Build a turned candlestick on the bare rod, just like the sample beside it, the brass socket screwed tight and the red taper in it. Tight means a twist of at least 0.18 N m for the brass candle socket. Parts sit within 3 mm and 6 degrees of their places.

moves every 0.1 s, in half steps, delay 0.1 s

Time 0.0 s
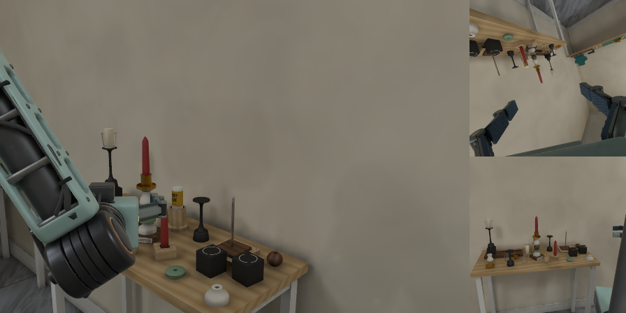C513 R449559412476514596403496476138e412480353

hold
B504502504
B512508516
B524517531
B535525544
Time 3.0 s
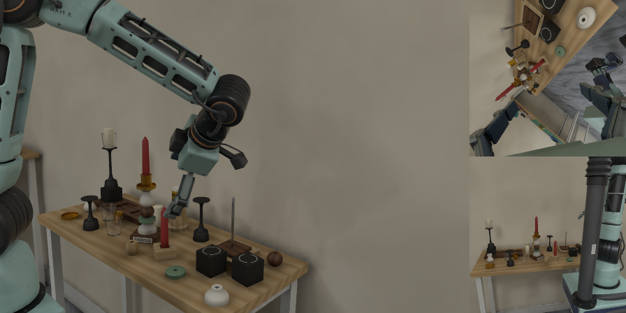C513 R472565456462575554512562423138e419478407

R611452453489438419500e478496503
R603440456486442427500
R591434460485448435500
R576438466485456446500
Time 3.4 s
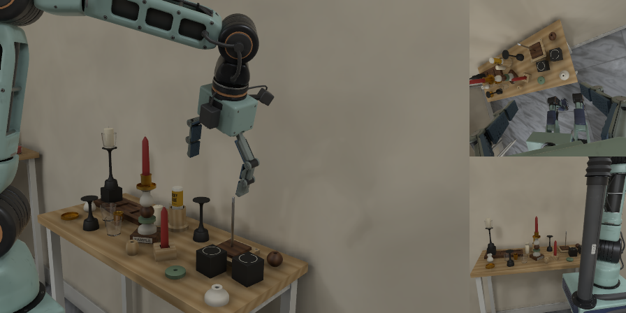C513 R495553446491593536574530440138e415478407

R559444474486466457500
R542456482488476469500
R525474489492486483500
R509490495497494492500
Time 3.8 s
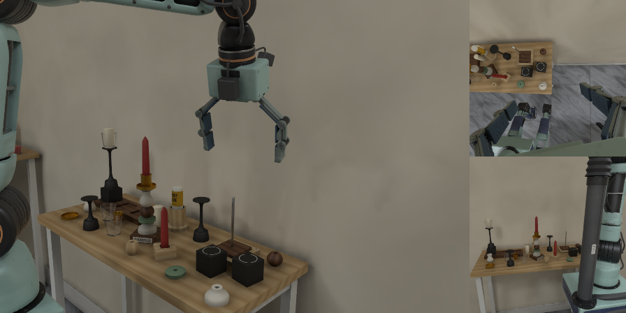C513 R506542441511596527591502458138e412477407

hold
hold
R500500500
E499500
E483498
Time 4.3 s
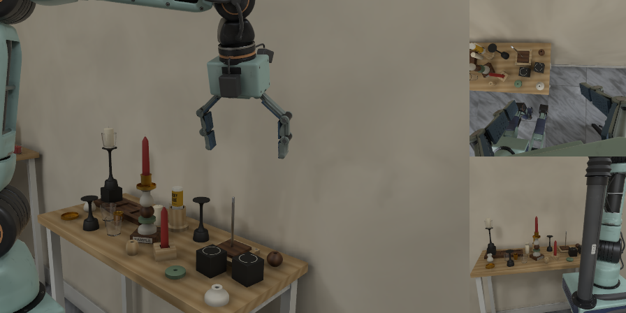C513 R507542440512596527591500459138e412477407

E455494
E424491
E407488
E410489
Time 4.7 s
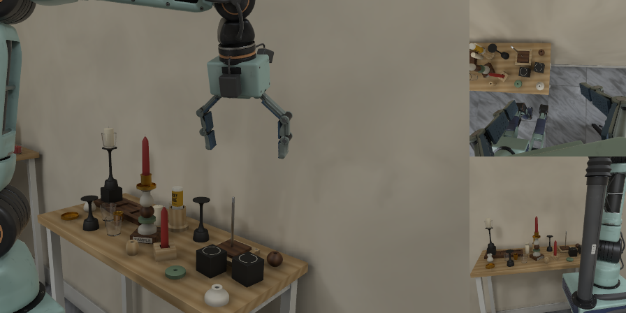C513 R507542440512596527591500459138e412477407

E435492
hold
hold
hold
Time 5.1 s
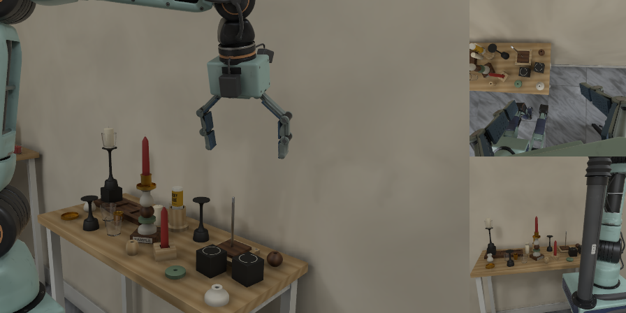C513 R507542440512596527591500459138e412477407

hold
hold
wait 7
Re500500510
hold
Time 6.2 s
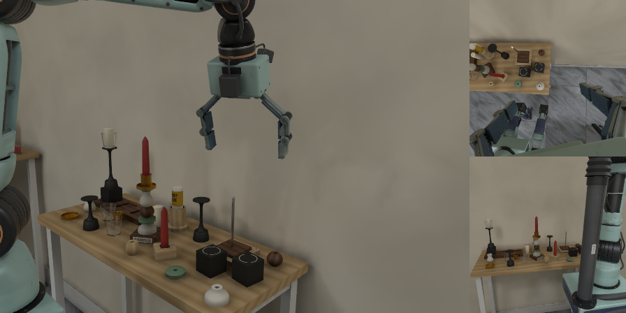C513 R507542440512596527591500459138e412477407

R495512503500504500460
R486536505502510499460
R477560506502518496460
R471580511502524496460
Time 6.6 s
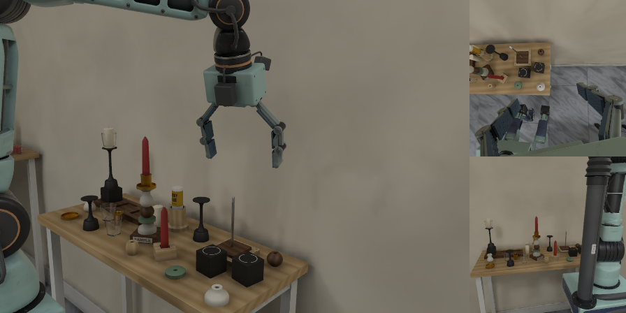C513 R505547441514595527589500454123e410477407

R466590514504528495462
R464594515504528495500
R463592514504528495500e476502470
R463592514505528497500
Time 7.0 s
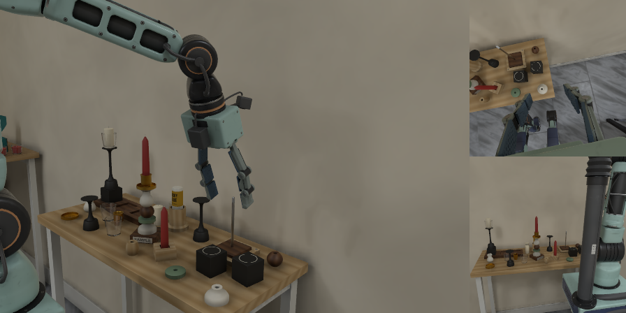C513 R498567444523594526578499437079e402476401

R463592514505528497500
R465594513504528495500
R465594513504528495500
R465592513505528497500
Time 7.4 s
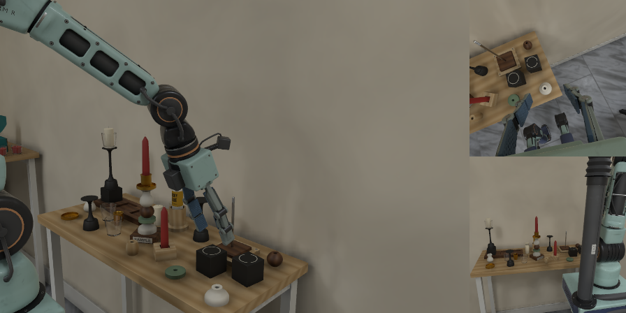C513 R490587447531592523563499422079e400477399

R473586514505524497500
R485582513503520498500
R498572514502512499500
R506556513
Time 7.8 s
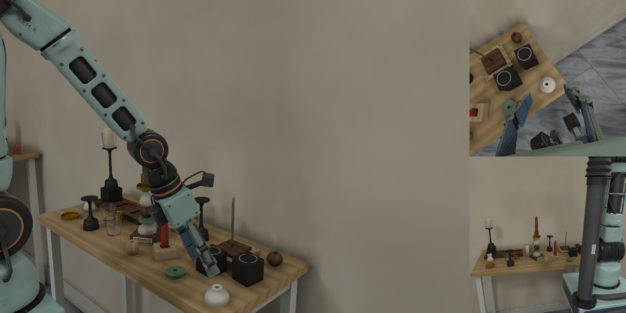C513 R485606450537591520548500412079e406477407

R507536507
R504514502
R501502502
hold
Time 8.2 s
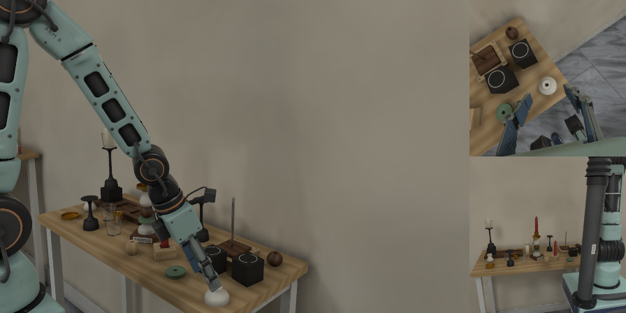C513 R487613451537591520548500412079e414478414

hold
hold
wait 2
R511520505
R521540509
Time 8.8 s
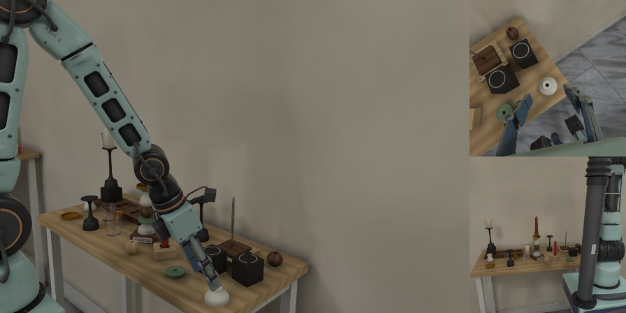C513 R487612451537591520548500412079e414478414

R527550510
R522544511
R514536510
R510526508502500499500
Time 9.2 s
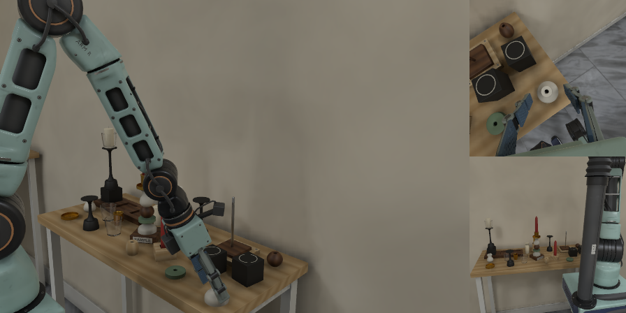C513 R492622453537591519548500412079e427482419

R505512504
hold
hold
R500500500500500500460
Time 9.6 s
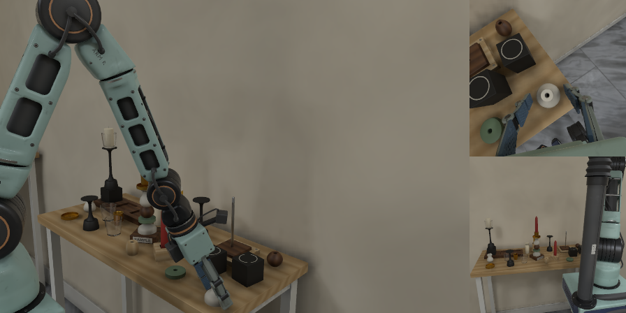C513 R493625454537591520548500412079e433484419

R500500500500500500460
R500500500500500500460
R500500500500500500460
R500500500500500500490
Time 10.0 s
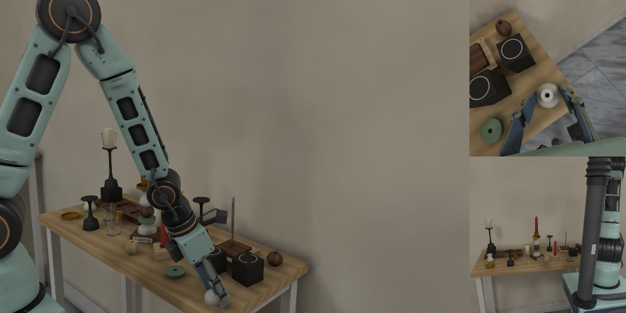C513 R493625454537591520548500412056e432484419

R500500500500500500490
R500500500500500500490
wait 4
R500474500
R500446500
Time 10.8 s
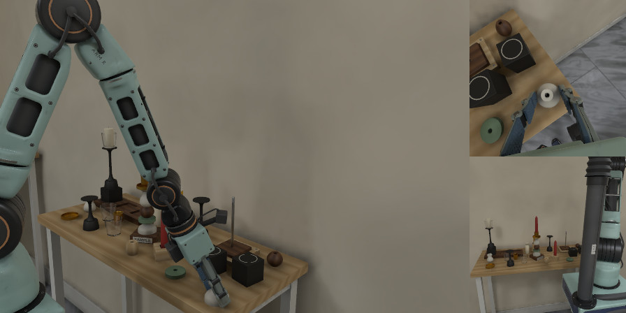C513 R493625454537591520548500412055e432484419

R500426500
R502420503
R505418521
R508422543498498501500
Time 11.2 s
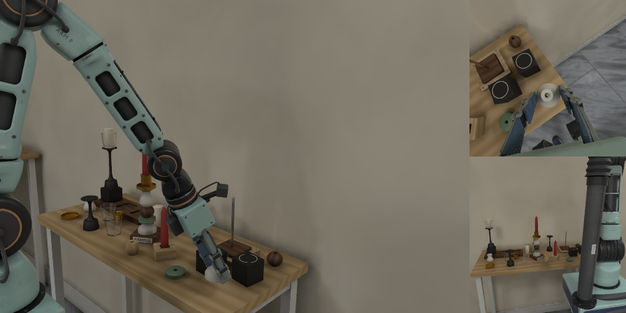C513 R493609455537591521548500412055e417479417

R513432567497490500500
R515442580499484498500
R515446587500482500500
R514448590501484502500
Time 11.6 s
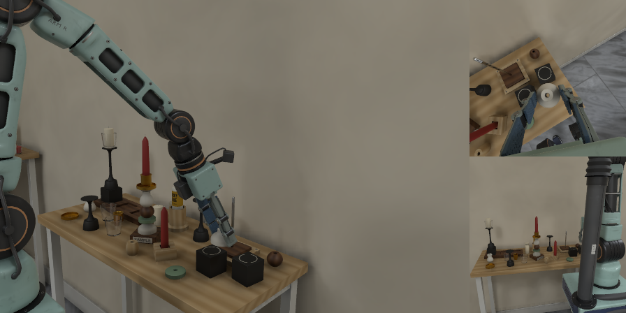C513 R495594470535591522555499416055e411478415

R514450593503484500500
R513452591502486499500
R513452588502486499500
R513454584502486499500
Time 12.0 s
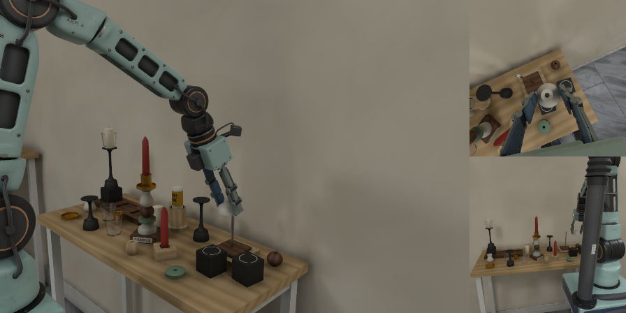C513 R498583490532591526564500423055e414479421

R513458574502488499500
R512462565502490499500
R508470553502492499500
R506478543502494499500
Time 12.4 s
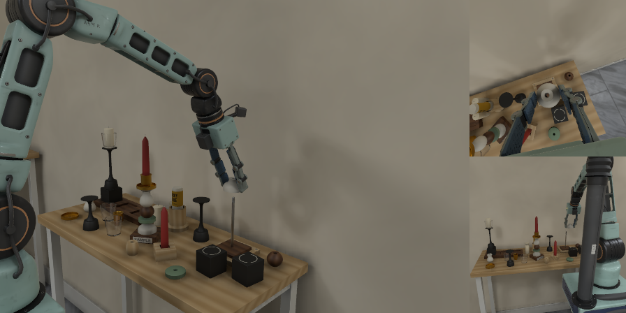C513 R501574505530591529570500429055e417481429

R504484529500494500500
R504490517
R503496508
hold
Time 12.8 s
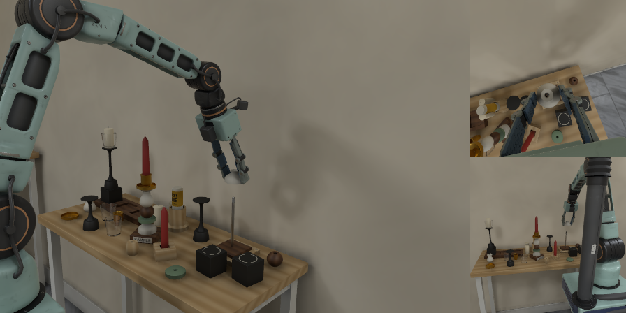C513 R501571511529591530573500431055e419483432

R500500500502500499500
hold
hold
hold
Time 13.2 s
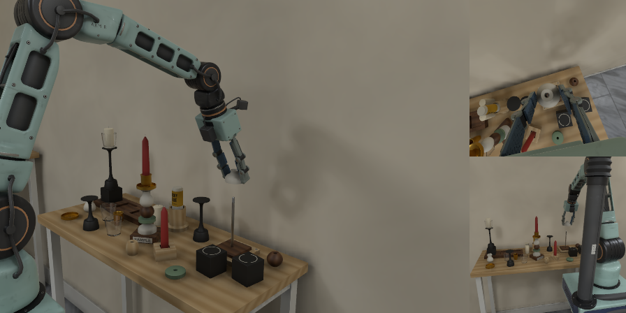C513 R501571511529591531573500431055e419483432

R497526502
R495550506
R496552505
R497538502
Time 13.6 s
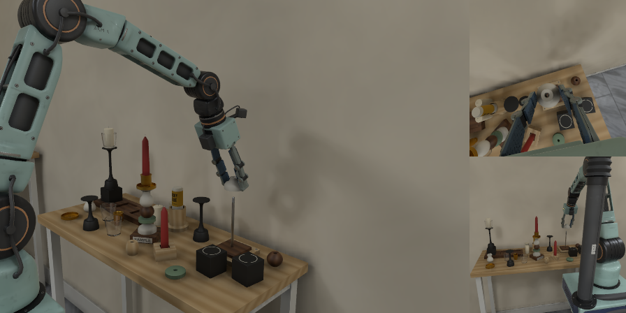C513 R501578512529591530573500431055e420483433

R499528498
R500524500
R500528500
R499536498
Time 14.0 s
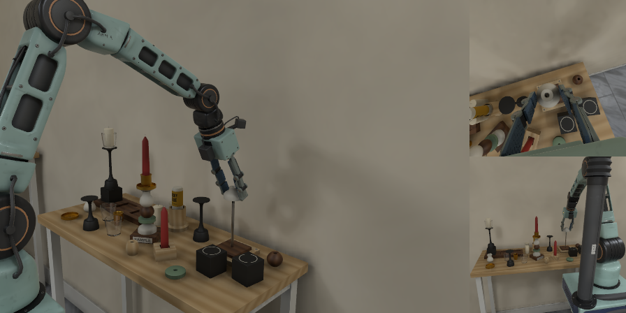C513 R501584512529591531572500431055e421484435

R500552500
R500568500
R500578500
R500578500
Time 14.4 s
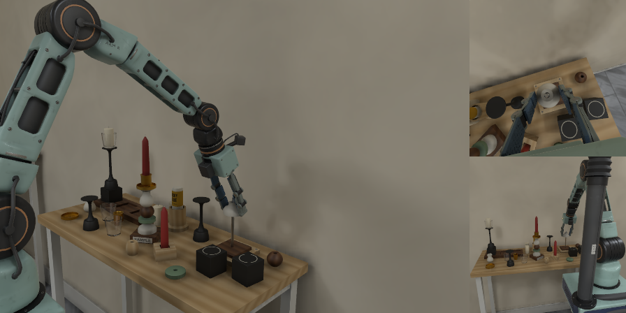C513 R501597512529591530572500431055e424487439

R500576500
R497574500
R497562500
R500546500
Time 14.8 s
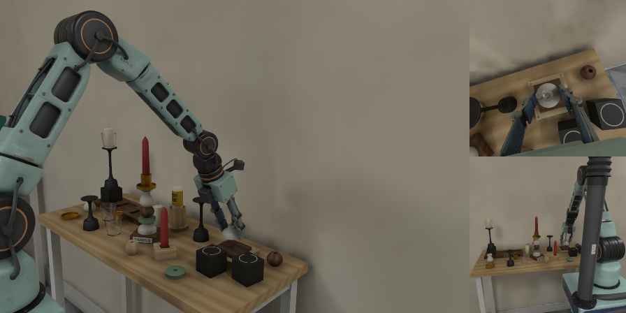C513 R501613512529591530572500431055e430491445

R500532500
R500522500500500500519
R500512500
hold
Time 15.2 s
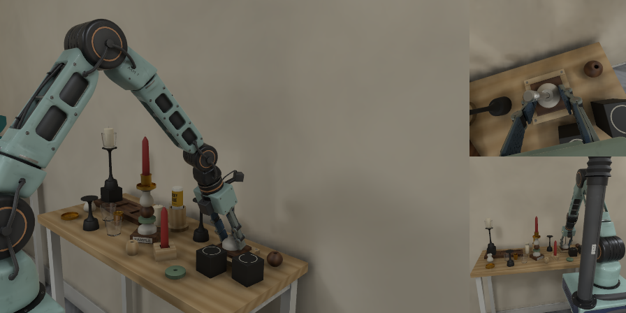C513 R501620512529591530572500431058e433495448

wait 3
R500500500
hold
hold
R493478493
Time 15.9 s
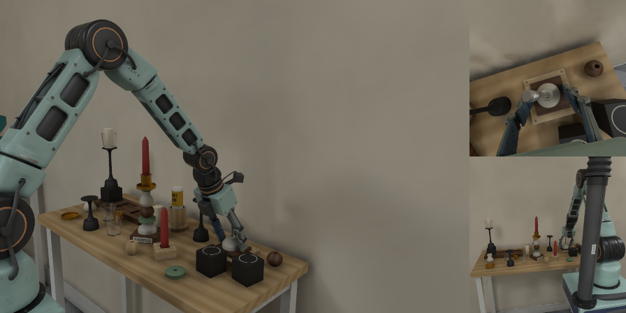C513 R501620512529591530572500431074e434495448

R483458483
R466446465500498503500
R451452451496498505500
R438464443493498505500
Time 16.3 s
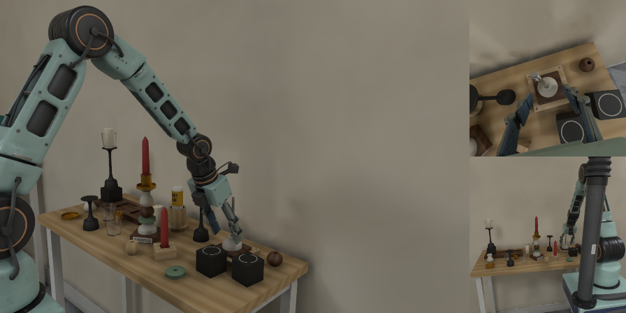C513 R495611506528591530573500432074e429490442

R430478439493498505500
R430486435495498506500
R428488433493498507500
R427488434492496506500
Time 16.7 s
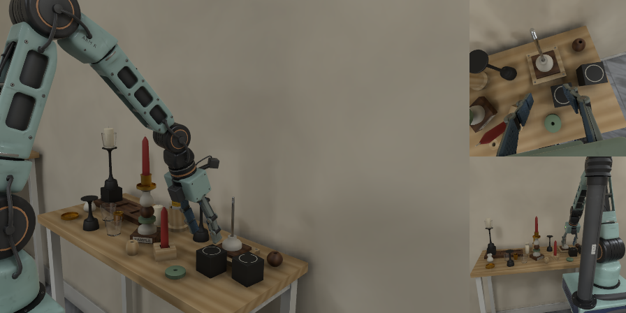C513 R481606493525593527574500433074e418482430

R428488436492496506500
R432500438493498507500
R440516447493498507500
R468530471
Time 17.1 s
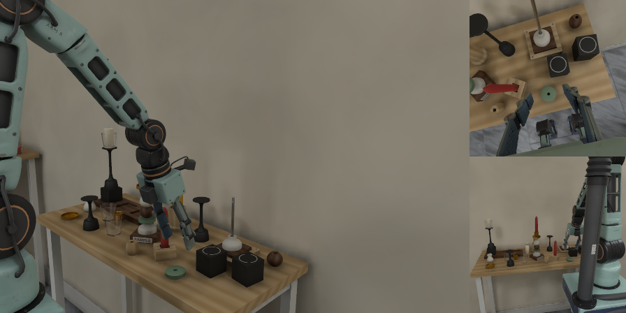C513 R466605479520595523575500434074e409478417

R492536496
R502526503
hold
hold
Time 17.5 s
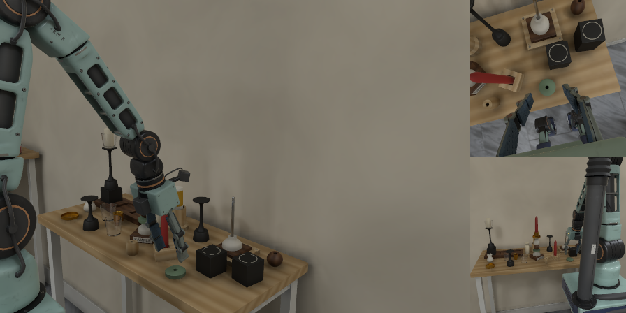C513 R463611477519596522576500435074e410478419

hold
hold
R502522506
R506544513
R509554516
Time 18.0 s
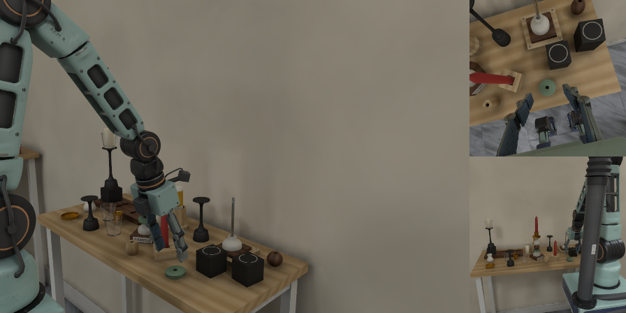C513 R464613478519596522576500435074e411479421

R508548511
R507540510
R506528508
R502514503
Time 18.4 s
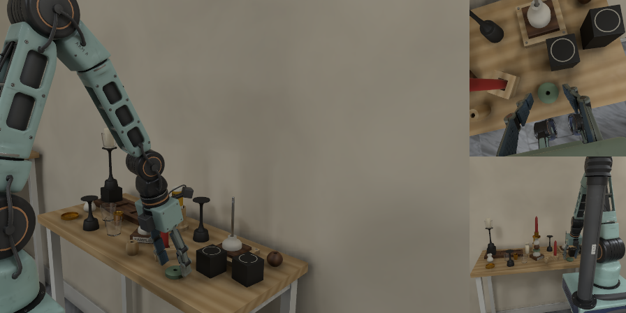C513 R465623481519596522576500435074e419482431

hold
hold
R500500500500500500460
R500500500500500500460
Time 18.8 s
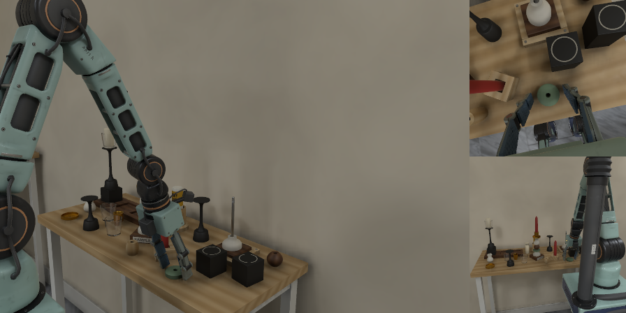C513 R466625481519596522576500435074e420483432

R500500500500500500460
R500500500500500500460
R500500500500500500460
R500500500500500500490
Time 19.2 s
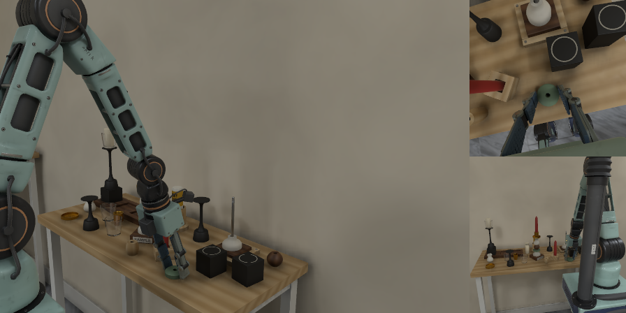C513 R466625481519596522576500435051e420483432

R500500500500500500490
R500500500500500500490
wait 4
R500472500
R500444500
R500420500
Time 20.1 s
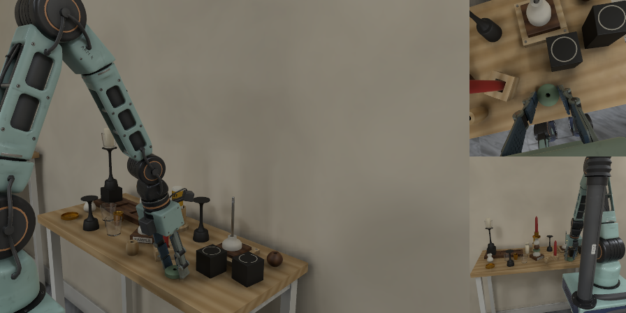C513 R466623481519596522576500435051e419482431

R505414504
R522412517
R539416531
R554424545498502501500
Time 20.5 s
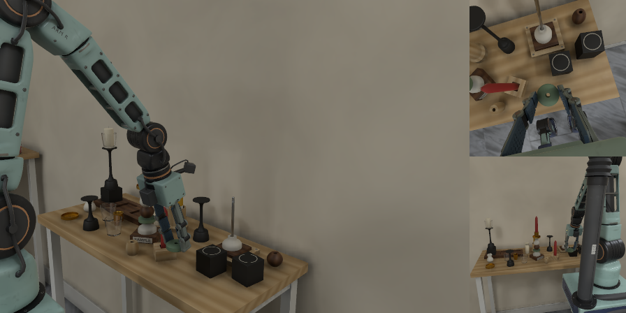C513 R467605482519596522576500435051e410478419

R561428552500504500500
R564436556
R565436557502502499500
R565438557e521514547
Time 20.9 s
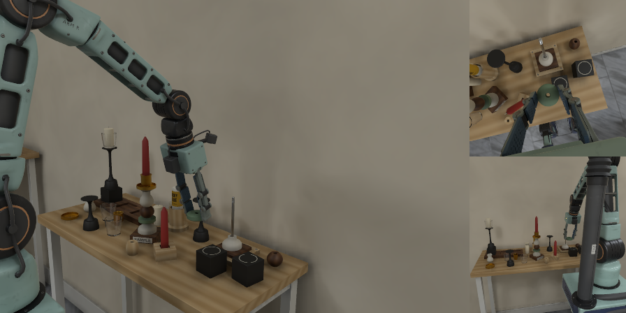C513 R480589493519596521575500433051e413479423

R564440556500502497500
R558444552
R552452542502502499500
R541460534500502500500
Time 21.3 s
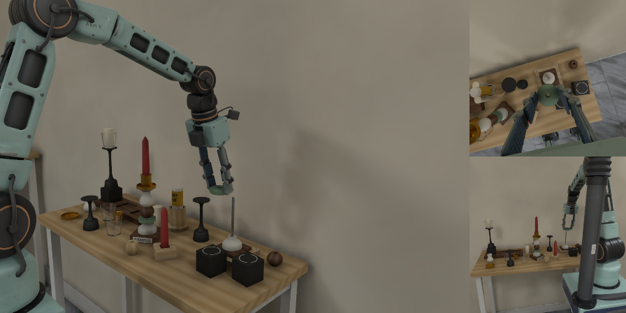C513 R493576505519596521574500433051e418483433

R532470529
R522480521
R512488511502502499500
R506492505
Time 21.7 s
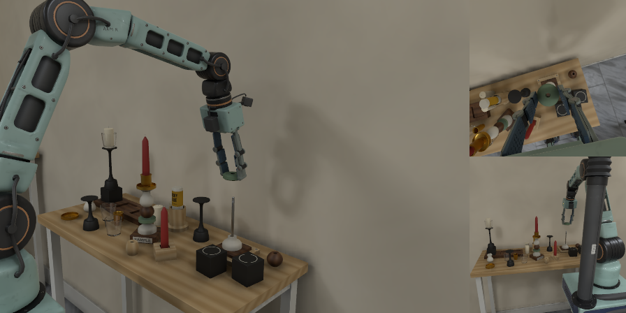C513 R500569511519596520573500432051e422486439

hold
hold
hold
hold
R498526501
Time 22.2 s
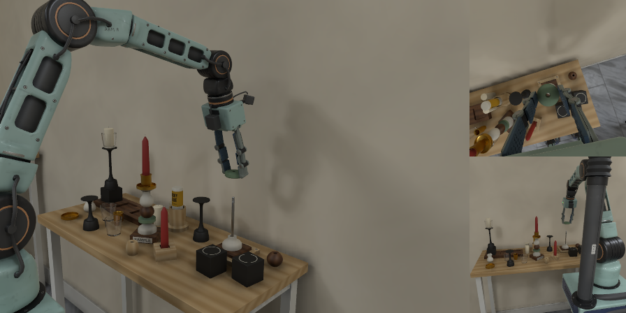C513 R501568512520596521573500431051e423486439

R498550504
R498560504
R498554501
R500540500
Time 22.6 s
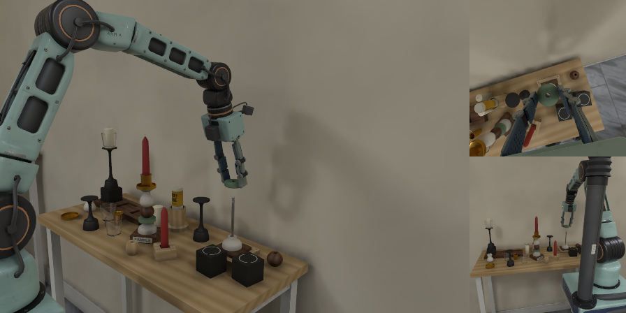C513 R501577513520596521573500431051e424487441

R500526500
R500520500
R500522500
R500536500
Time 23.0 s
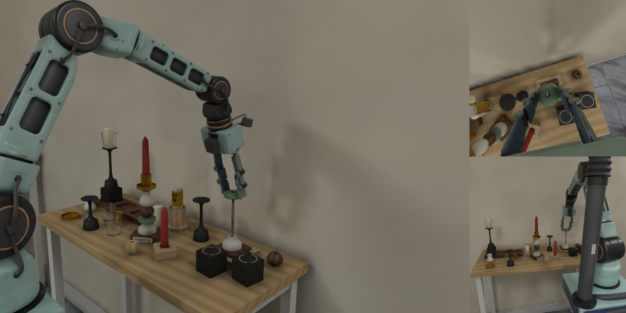C513 R501583512520596521573500431051e424488442

R500554500
R500560500
R498568501
R498572501500498500500
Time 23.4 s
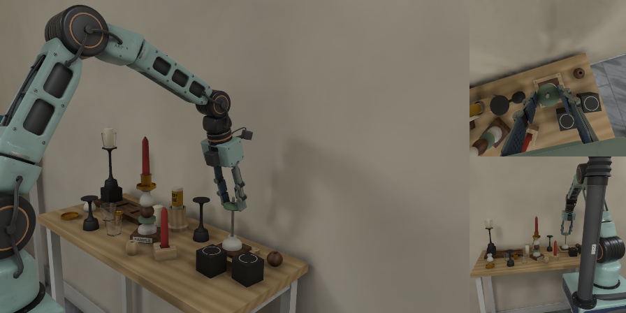C513 R501593512520596521573500431051e427490445

R498568501
R500554500
R498538501
R498526501
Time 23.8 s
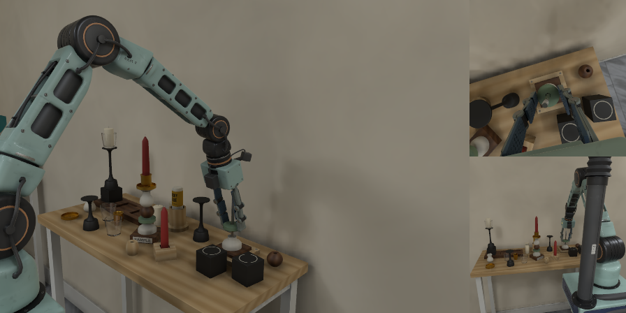C513 R501607512520596521573500432050e430494449

R498522501500500500520
R498514501
hold
hold
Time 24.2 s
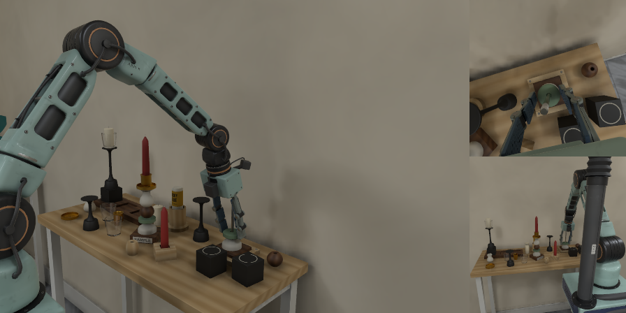C513 R501612513520596521573500432063e431495451

hold
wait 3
R500498497
hold
hold
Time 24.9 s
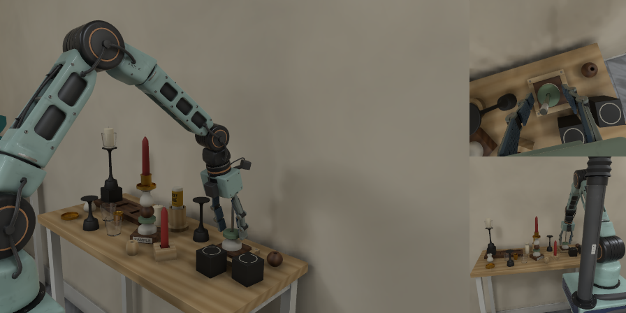C513 R501612512520596521573500432070e431495450

hold
R495480496
R492458486
R498448462502504499500
